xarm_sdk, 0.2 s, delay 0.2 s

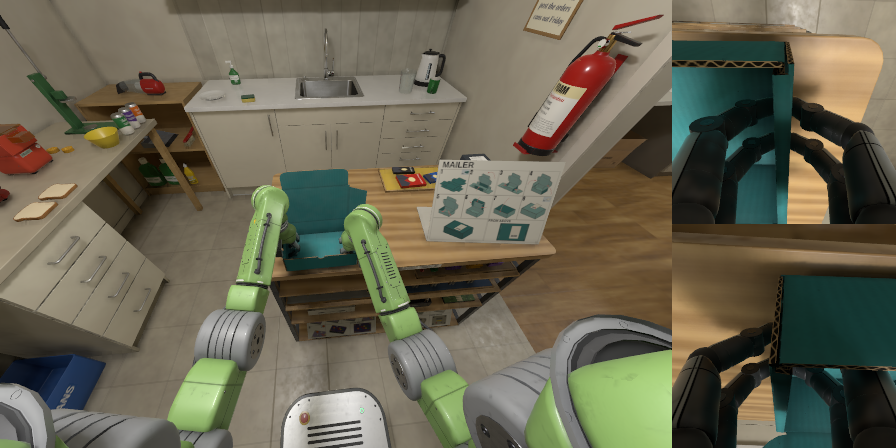R 567 -114 908, 38 -1 -92, -6 100 -4, 4, tips 19 -10 144, 18 10 143, -18 8 144, -18 -12 145. L 571 116 915, 11 0 -99, 0 100 0, 4, tips 19 8 145, 18 -11 145, -18 -10 146, -18 9 145. Base. Head -6 48. Camera 112 -8 1550, 66 -7 -75, -10 -99 0
right.set_servo_cartesian([566.7, -114.3, 908.3, -177.7, 22.4, -175.7])
right.set_gripper_position(28)
right.move_thumb(18.6, -9.9, 143.6)
right.move_index(18.4, 10.2, 143.3)
right.move_middle(-18.4, 8.0, 144.3)
right.move_ring(-18.4, -11.8, 145.1)
left.set_servo_cartesian([570.7, 116.3, 914.8, 179.8, 6.3, 179.7])
left.set_gripper_position(25)
left.move_thumb(18.8, 8.3, 145.4)
left.move_index(18.4, -11.3, 144.6)
left.move_middle(-18.4, -10.5, 145.9)
left.move_ring(-18.4, 9.0, 145.2)
base.move(0.0, 0.0, 0.0)
head.move(-5.7, 48.2)

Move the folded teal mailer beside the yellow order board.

right.set_servo_cartesian([566.6, -115.5, 908.2, -177.7, 22.3, -175.6])
right.set_gripper_position(0)
right.move_thumb(18.6, -0.2, 139.1)
right.move_index(18.4, -5.6, 135.9)
right.move_middle(-18.4, -11.8, 133.8)
right.move_ring(-18.4, 10.2, 134.4)
left.set_servo_cartesian([570.9, 114.7, 915.2, 179.8, 6.3, 179.9])
left.set_gripper_position(0)
left.move_thumb(18.8, -6.5, 137.5)
left.move_index(18.4, 7.6, 135.7)
left.move_middle(-18.4, 15.5, 131.9)
left.move_ring(-18.4, -12.3, 134.2)
base.move(1.0, 10.8, -1.0)
head.move(-5.8, 48.2)
